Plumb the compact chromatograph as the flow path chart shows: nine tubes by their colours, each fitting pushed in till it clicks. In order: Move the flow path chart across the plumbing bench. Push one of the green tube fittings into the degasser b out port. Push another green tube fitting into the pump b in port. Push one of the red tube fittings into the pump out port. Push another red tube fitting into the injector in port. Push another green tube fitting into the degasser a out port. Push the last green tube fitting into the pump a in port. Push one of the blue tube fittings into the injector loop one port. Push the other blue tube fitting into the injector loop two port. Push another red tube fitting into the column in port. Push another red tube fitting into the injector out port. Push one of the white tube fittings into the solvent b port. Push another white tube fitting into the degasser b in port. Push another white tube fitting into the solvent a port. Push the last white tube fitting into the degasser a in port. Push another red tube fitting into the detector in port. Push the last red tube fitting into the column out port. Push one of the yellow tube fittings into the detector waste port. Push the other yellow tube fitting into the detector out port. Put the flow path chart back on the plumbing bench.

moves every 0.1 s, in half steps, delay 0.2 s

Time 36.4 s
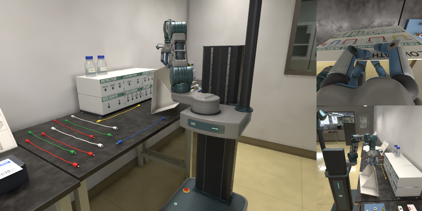C517 R519536622500600500598500520004t500493653i531500658m500516653r481500654e528480551

R500506500
R500520500
R499530498
R499522498
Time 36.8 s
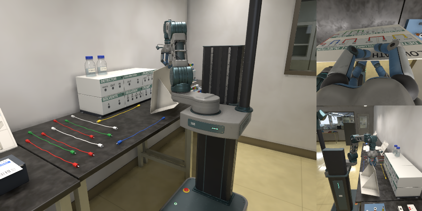C517 R519538622500600500598500520004t500493653i531500658m500516653r481500654e527480551

hold
hold
hold
R507500496
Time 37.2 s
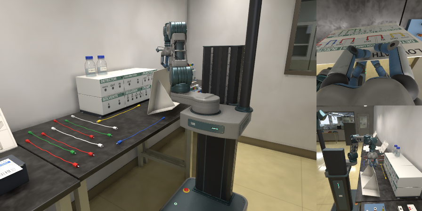C517 R519541622500600500598500520004t500493653i531500658m500516653r481500654e527480550

R525504488
R553512473
R577522457
R585526443
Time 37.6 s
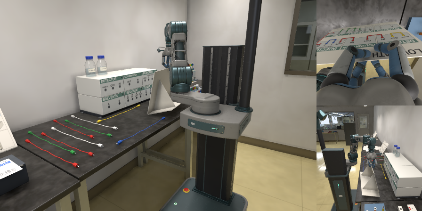C517 R524543619500600500598500520005t500493653i531500658m500516653r481500654e529479547

R576528439
R558524447
R534516467m500493496r506500497
R513506486m499492496
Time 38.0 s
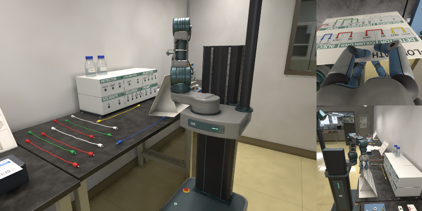C517 R540549608499600501598501519008t500492653i531500658m500518655r479500655e532477536

R503502496t500505497m499493496r507501497
R500500500498500497500m499492496r508501496
hold
hold
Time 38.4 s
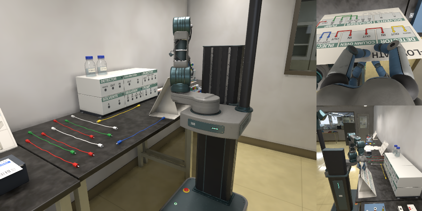C517 R542549606499600501598501519008t500491653i531500658m500518655r478500656e532476535

R500500500498500497500t500494499i505500499m500504499r496500499
hold
Rt500494499i505500500
Rt500494498i507500500m500504499r496500499
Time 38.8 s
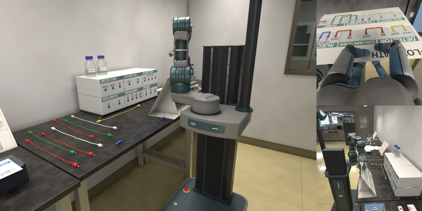C517 R542549606500600500598500519014t500487652i534500657m500520654r476500655e532476535

R497500499500500500500t500494498m500504499r496500499
Rt500492500m500504499r496500499
R500500500t500489502m500504499r496500499
Rt500488503m500505500r495500499
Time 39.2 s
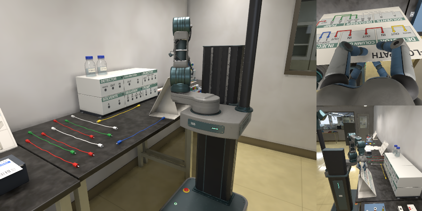C517 R542549606500600500598500519027t500480650i540500657m500525653r471500654e532476535

Rt500488503m500506501r494500501
Rm500507501r492500502
Rm500507501r490500503
Rt500499500m500506501r490500502
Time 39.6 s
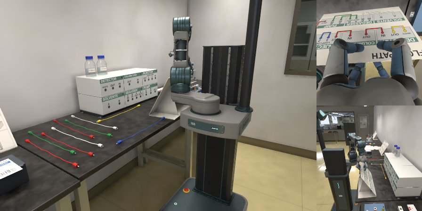C517 R542550606500600500598500519047t500465654i541500657m500531653r464500655e532476535

Rt500498501m500507502r495500502
R503492498t500497502m500505502r500500501
R517464493t500496503m500503502
R533424481t500497502
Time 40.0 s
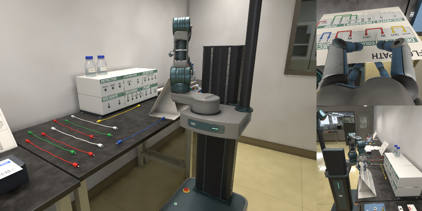C517 R542549606500600500598500519057t500463655i541500657m500539655r456500657e532476535

R542402472t500498501m500501501r502500500
R533418473m500501501
R516458484
R504488495
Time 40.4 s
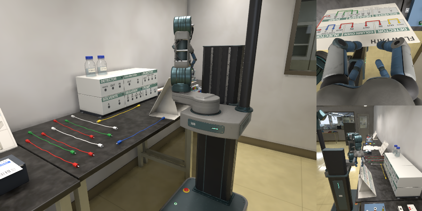C517 R549532602500600501598500519062t500460657i541500657m500541657r459500657e533476531

hold
hold
Ri508500500r505500500
Ri510500501r504500501
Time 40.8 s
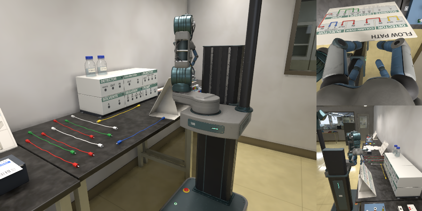C517 R549531601500600500598500519063t500460657i541500657m500541657r459500657e533476531

Ri510500501r510500497
Ri510500501r510500497
Ri509500500r510500497
Ri508500500r509500497
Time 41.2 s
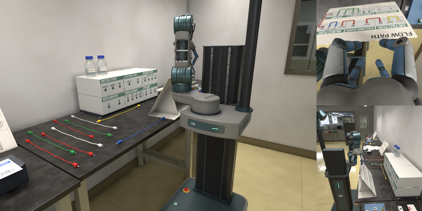C517 R549531601500600500598500519063t500460657i552500658m500541657r468500655e533476531

Ri507500499r509500496
Rr509500496
Rr509500496
Rr509500495
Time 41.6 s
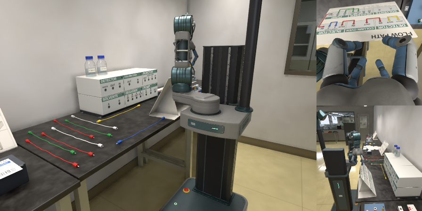C517 R549531601500600500598500519063t500460657i561500657m500541657r479500651e533476531

Rr508500495
Rr508500495
Rr508500495
R498500501500498500500r508500494
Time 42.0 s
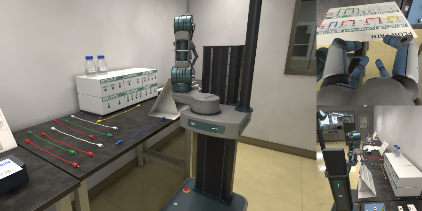C517 R549531601500600500598500519063t500460657i562500657m500541657r489500646e533476531

R488500502502496499500r508500494
R467500507506494499500r507500494
R443500509511492499500r507500494
R418498509515488498500r507500493e468500467
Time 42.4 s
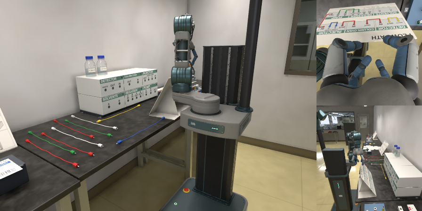C517 R548531602500600501598500521063t500460657i562500657m500541657r497500640e533476531

R392496508521482500500r507500493e461500455
R368494501524478502500r506500493e462500444
R346492490527476508500r506500493e466500434
R327488473527474512500r506500493e468500426
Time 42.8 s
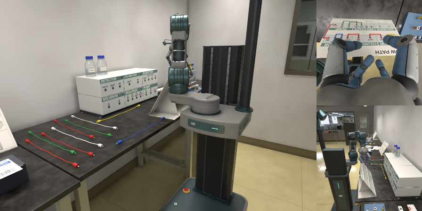C517 R525530603499599515594496533063t500459657i562500657m500541657r506500631e525476522

R311484452529472518500r506500493e474498416
R302480429527470524500r505500492e481498412
R303474406523468529500r505500492e491500411
R310472381518468531500r505500492e499502411
